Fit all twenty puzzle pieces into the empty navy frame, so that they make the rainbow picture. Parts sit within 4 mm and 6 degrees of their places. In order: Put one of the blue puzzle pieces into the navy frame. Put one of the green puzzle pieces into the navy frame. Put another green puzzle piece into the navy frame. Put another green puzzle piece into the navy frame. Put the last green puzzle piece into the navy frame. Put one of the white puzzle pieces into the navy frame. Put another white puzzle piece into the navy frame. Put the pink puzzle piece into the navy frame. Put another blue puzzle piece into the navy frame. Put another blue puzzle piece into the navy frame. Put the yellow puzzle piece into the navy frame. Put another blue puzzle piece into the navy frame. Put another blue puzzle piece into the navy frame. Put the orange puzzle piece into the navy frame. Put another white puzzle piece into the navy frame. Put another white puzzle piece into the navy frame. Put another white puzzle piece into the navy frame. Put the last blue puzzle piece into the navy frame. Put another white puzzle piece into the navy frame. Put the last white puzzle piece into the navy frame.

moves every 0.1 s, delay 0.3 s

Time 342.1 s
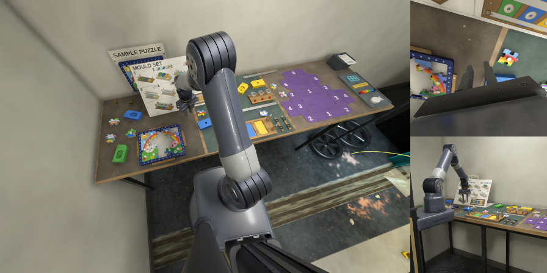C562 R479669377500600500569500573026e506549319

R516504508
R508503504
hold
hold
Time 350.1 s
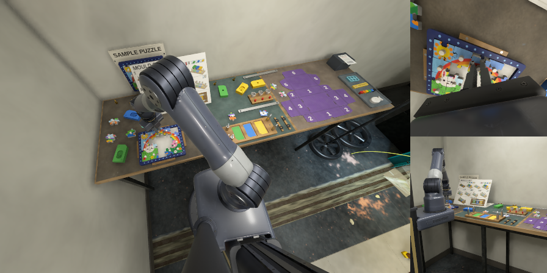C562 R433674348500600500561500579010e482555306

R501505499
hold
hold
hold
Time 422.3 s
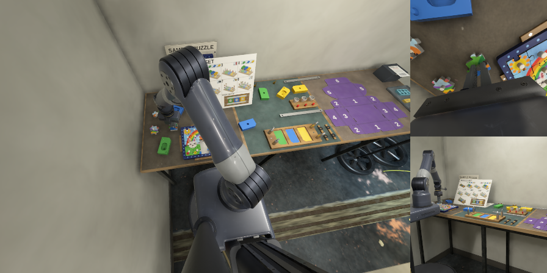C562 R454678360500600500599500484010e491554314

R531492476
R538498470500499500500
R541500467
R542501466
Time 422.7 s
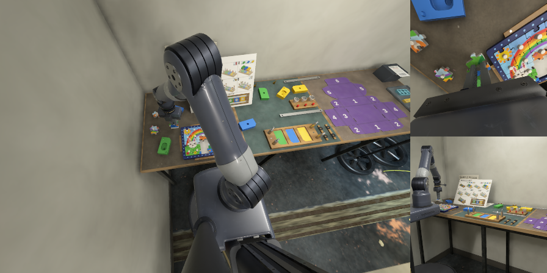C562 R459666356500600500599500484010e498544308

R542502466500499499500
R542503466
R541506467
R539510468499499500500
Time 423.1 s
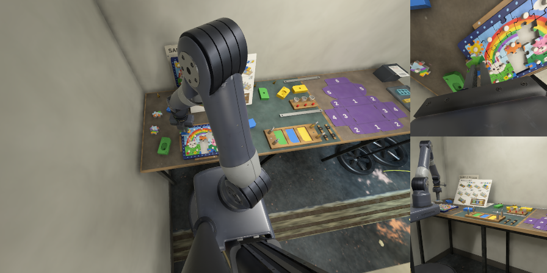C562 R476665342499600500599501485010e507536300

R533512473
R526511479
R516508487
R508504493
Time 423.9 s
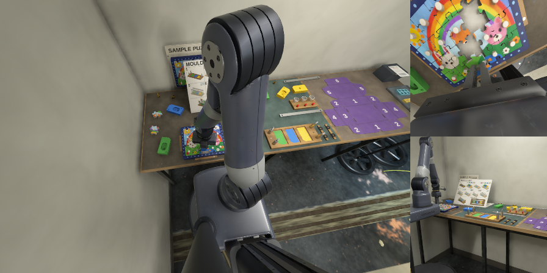C562 R501671322500600500599500487010e515531296

hold
hold
hold
R499501499
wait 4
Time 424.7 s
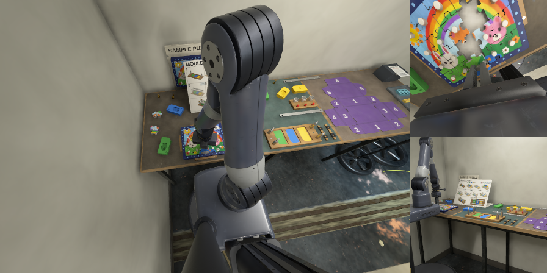C562 R501671322500600500599500487010e515531297

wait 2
R500502499
R501504499
R501508499
R501511499
R501510499
R500509499
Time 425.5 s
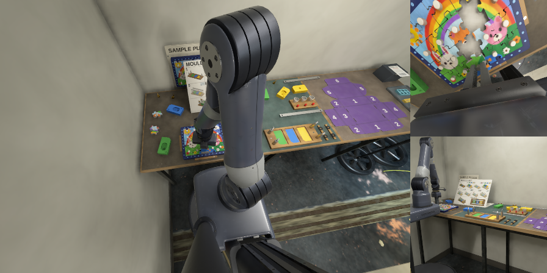C562 R501672322500600500599500487010e515532297

R500508498
R500507499
R501504499
R501502499
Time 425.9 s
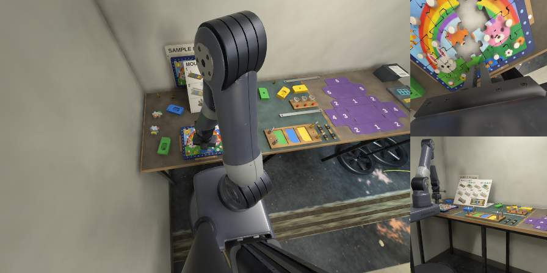C562 R501677322500600500599500487010e512535302

hold
R500501498
hold
R500501499
R501501499500500500516
hold
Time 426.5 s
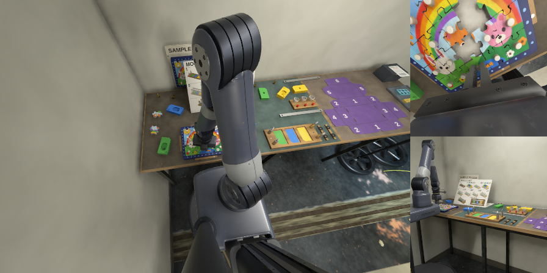C562 R501678322500600500599500487010e511536304

hold
R500501499
hold
hold
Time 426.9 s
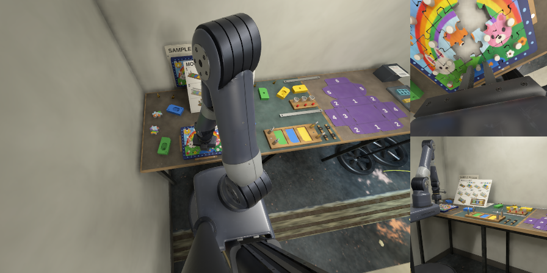C562 R501678322500600500599500487026e511536304

hold
R500497499
R500492499
R499484500501499500500
R496479503501496500500
R488482509500491500500
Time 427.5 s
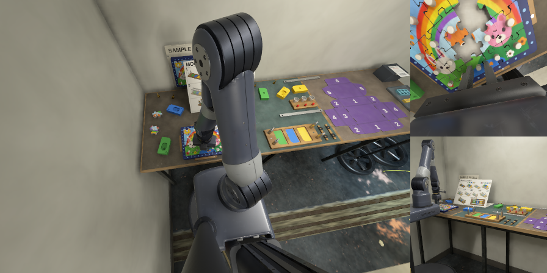C562 R501677322500600500599500487026e511536303

R479489517500486500500
R469495525500479500500
R462499530500474500500
R458501534500472500500
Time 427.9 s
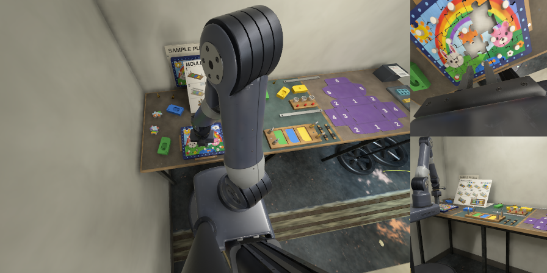C562 R497669326500600500600500497026e515531296

R458501534500472500500
R458501534500471500500
R458500534500471501500
R458500534500471501500
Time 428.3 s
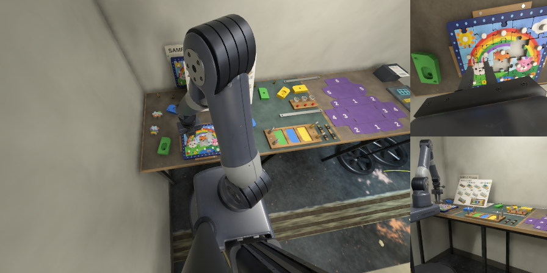C562 R480668339500600500594500535026e508535300

R458500534500471500500
R458501534500471500500
R459501534500472501500
R458501535500471501500
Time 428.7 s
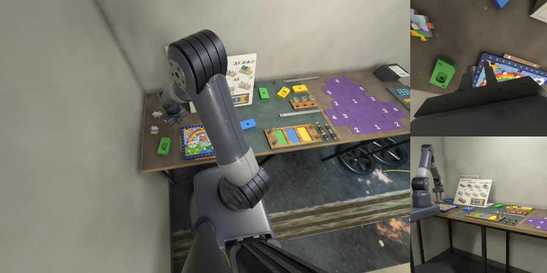C562 R461668355500600500569500572026e499543308

R458501534501471501500
R459503533501472501500
R461505532500473500500
R467507527500477500500
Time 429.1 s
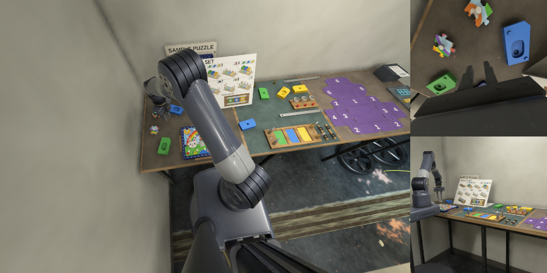C562 R442669370500600499531501595026e489556316

R475506520501483501500
R486504512501489501500
R495502505501495501500
hold
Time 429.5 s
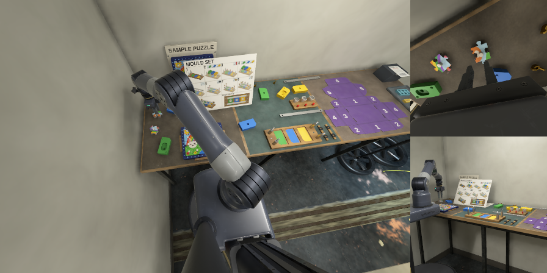C562 R426671383501600499494501600026e480575323

hold
R502500498500500500500
hold
hold
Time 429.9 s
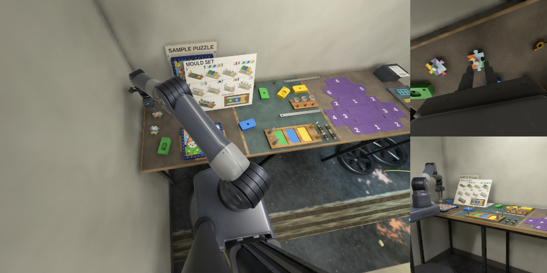C562 R423672386500600500487500599026e478581325

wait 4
R503499498
hold
R502500498
hold
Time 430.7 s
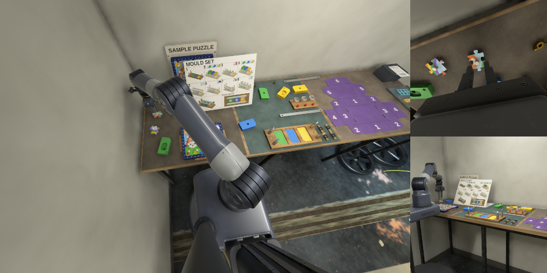C562 R423672386500600500487500599026e478582325

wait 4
R502503497
R502507496
R502514496
R503519496
R503517496
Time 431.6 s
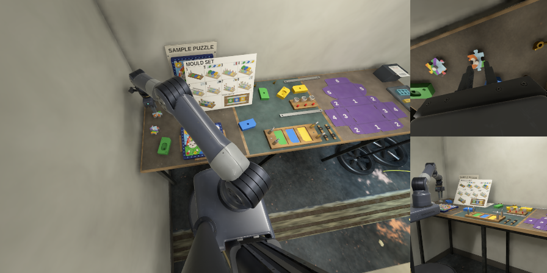C562 R423672386500600500487500599026e478581325

R502510497
hold
hold
R502500499500500500480
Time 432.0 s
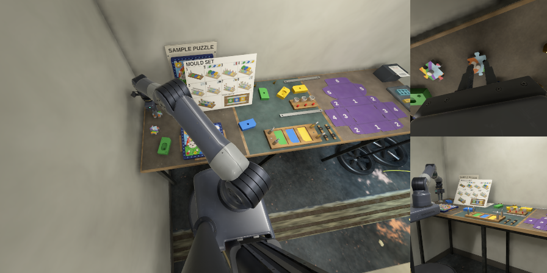C562 R424679385500600500487500599026e477584325

hold
hold
hold
hold
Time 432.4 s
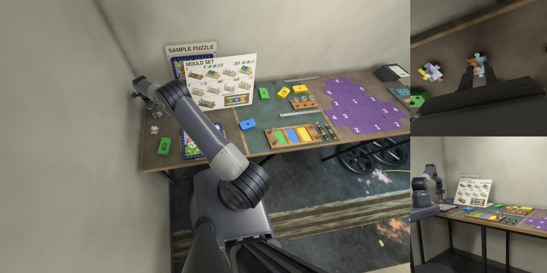C562 R424680385500600500487500599026e477585326

hold
R502500498500500500496
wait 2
R502494498
R502487497
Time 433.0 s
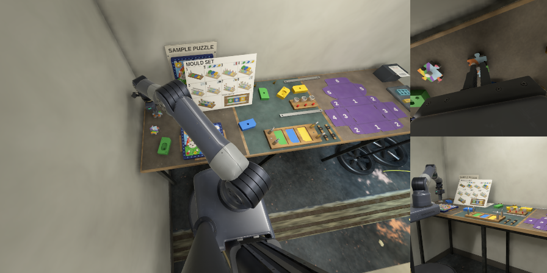C562 R424680385501600499487501599010e477585326

R503474497501502501500
R505465496501504501500
R511469492500511500500
R517482487500518500500
R524492483500525500500
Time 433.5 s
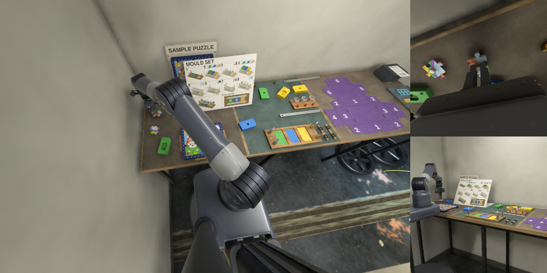C562 R424674385500600500488500599010e478581324

R529498480500531500500
R531500478500535500500
R531500478500535500500
R532500477500535500500
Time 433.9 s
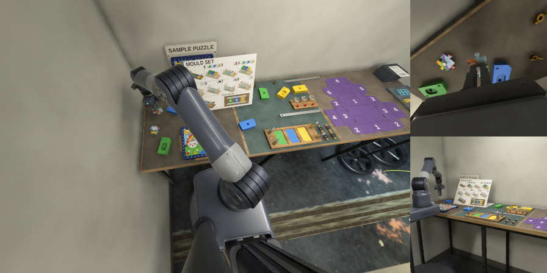C562 R430665381500600500514500599010e483568320

R532500478500535500500
R532500478500536500500
R532500477500536499500
R532500477500536499500
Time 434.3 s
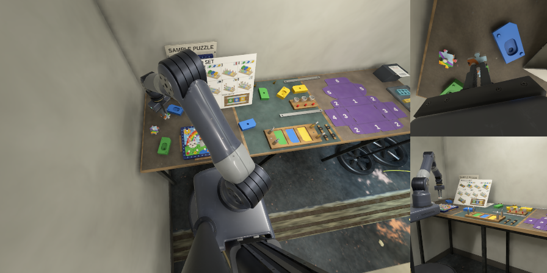C562 R444665371500600500562500578010e490556316

R532500478500536500500
R532500478500536500500
R531500477500535500500
R531500478500535500500
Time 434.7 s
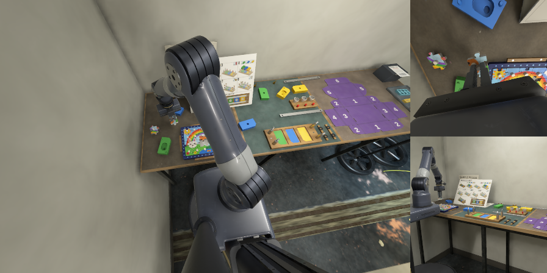C562 R457665362500600500594500534010e497547311

R532500478500536500500
R532501477500536500500
R531501477500536500500
R531501478500535499500
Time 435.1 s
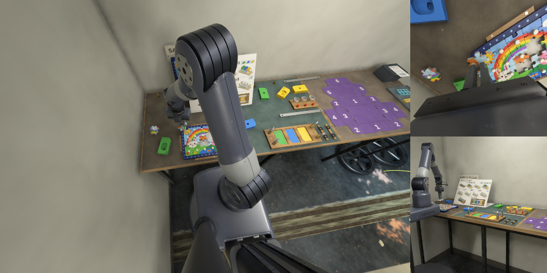C562 R471665353500600500598500481010e504540306

R531503478500535499500
R531507478500535500500
R529510479500534500500
R525511482500529500500
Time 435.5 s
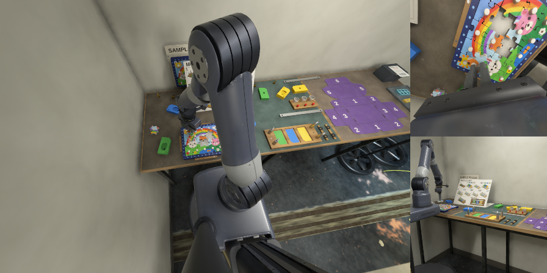C562 R484665343500600500574500432010e511535301

R519511486500522499500
R512508491500513499500
R506504495501506500500
hold
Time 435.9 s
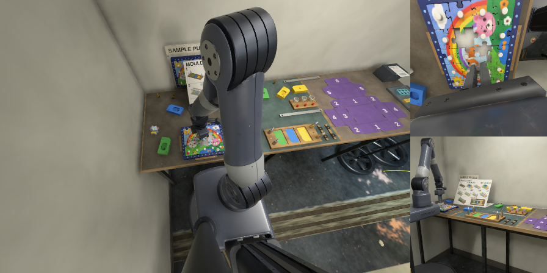C562 R497669335500600500533500405010e515533300

R500501499500500500500
R500501499
hold
hold
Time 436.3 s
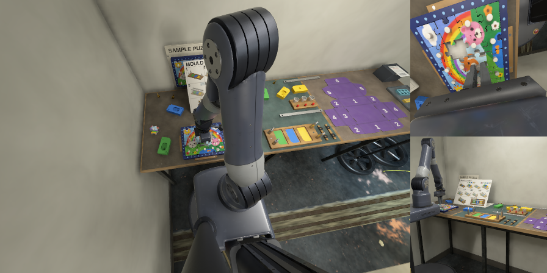C562 R500671333500600500520500402010e516533301

hold
hold
hold
R499501499
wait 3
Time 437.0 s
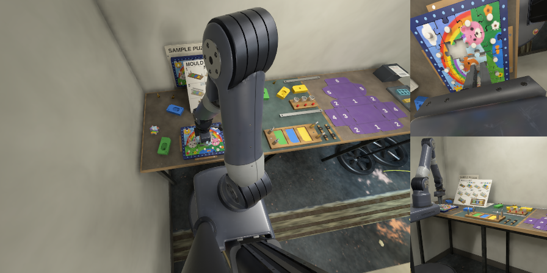C562 R500671333500600500520500402010e516533301

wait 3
R501502499
R501504499
R501508499500501500500
R501511499
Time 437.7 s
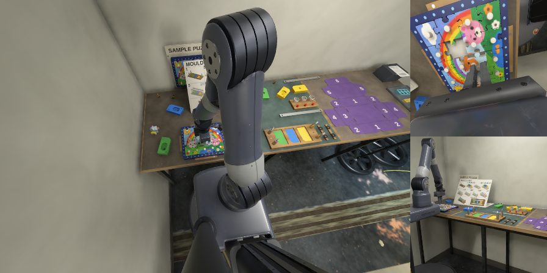C562 R500671333500600500520500402010e515533301

R500511500
R500509499
R500507499
R501506499
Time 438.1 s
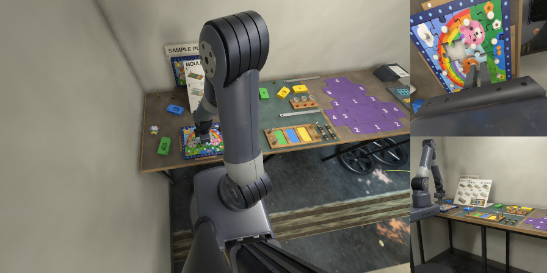C562 R500675333500600500519500402010e514535304

R501505499
hold
hold
R500501499
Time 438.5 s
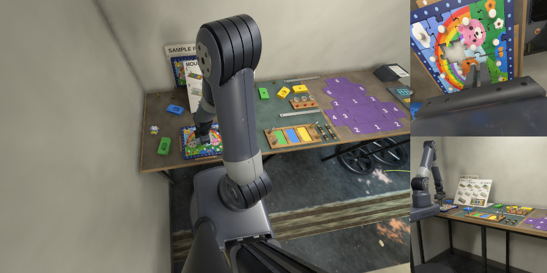C562 R500678333500600500519500402010e512537307

hold
hold
R501501499500500500516
hold
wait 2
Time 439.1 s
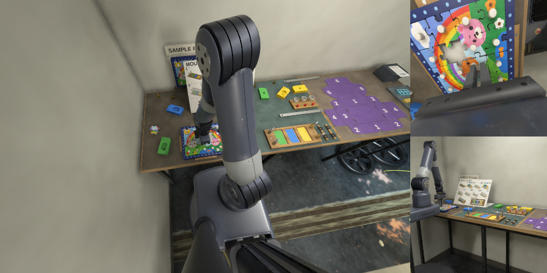C562 R500678333500600500519500402010e512538307

hold
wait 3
R500497498
R500492498
R498484499500499500500
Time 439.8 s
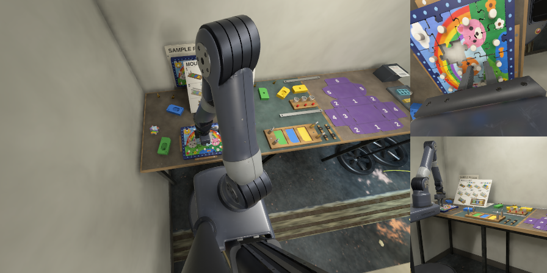C562 R500678333500600500519500402026e512538308

R495479501500497500500
R486482504500493500500
R477489507500488500500
R466496510500483500500
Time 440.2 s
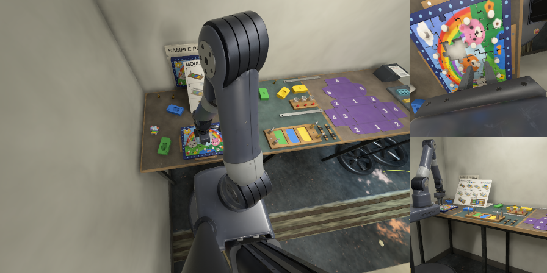C562 R499673333500600500521500402026e514535304

R458499512500479500500
R453500513500477500500
R453501514500477500500
R453501514500477501500
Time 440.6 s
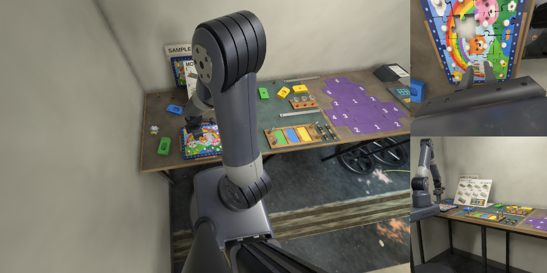C562 R487668337500600500540500409026e511534300

R453500514500477501500
R453500514500477501500
R453501513500477501500
R454501513500477500500
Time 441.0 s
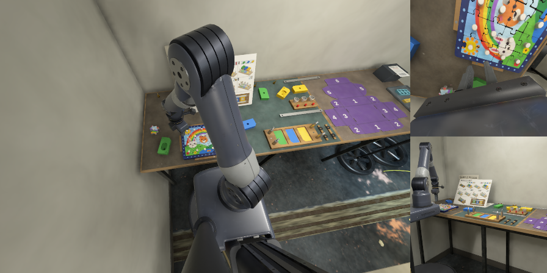C562 R466668344500600500570500428026e501539303

R453502514500476500500
R454504514500477501500
R456506513500478501500
R463506511501482501500
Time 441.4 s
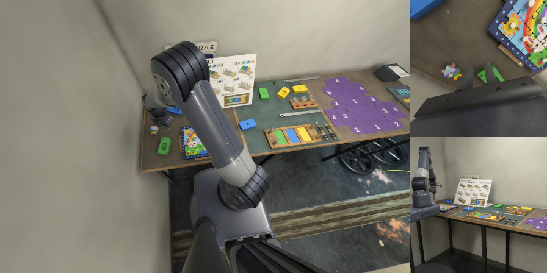C562 R445669350501600500591499458026e490547306

R472506508501486501500
R484504504500491500500
R493503501500496500500
R498501500
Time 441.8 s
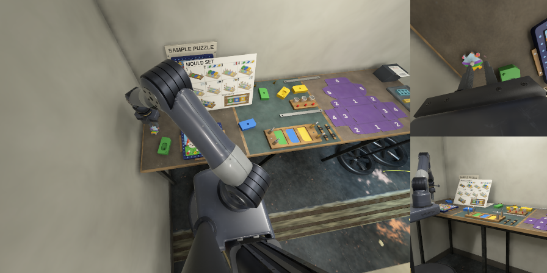C562 R426671356500600500599500487026e480559309

hold
hold
hold
hold
